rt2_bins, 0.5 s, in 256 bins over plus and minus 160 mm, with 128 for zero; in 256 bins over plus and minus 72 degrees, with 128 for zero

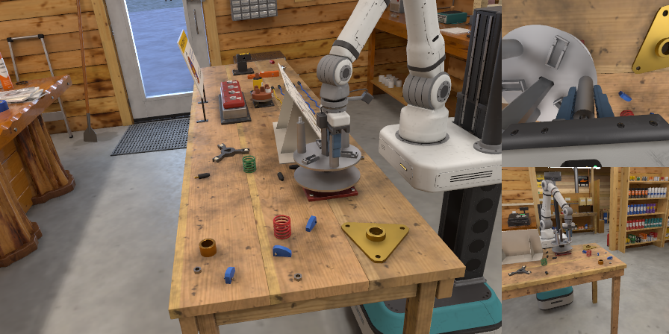R 413 184 161, 0 -2 -100, -4 100 -2, 26. Base. Camera 710 1168 638, -6 -89 -45, -99 11 -9

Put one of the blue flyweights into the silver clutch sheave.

0 128 128 126 129 128 128 142 128 128 128
